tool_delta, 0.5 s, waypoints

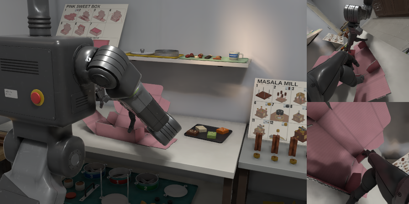R -50 483 1321, 23 97 -13, 51 0 86, 96, tips 15 -36 106, 21 130 107, 4 130 108, -13 131 104, -31 125 84. L -267 411 1433, 17 98 -7, -89 18 42, 19, tips 15 -23 124, 15 -70 125, 6 -43 74, -10 -40 66, -22 -39 59. Base. Camera 536, 0 26 97, 100 -2 0

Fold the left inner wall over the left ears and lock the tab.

R500500503499499500500t501502501i496500501m503500500r500500500l500500500 L499619503530501500503t500502500i500497500m500499501r500500501l501501500 B500500500
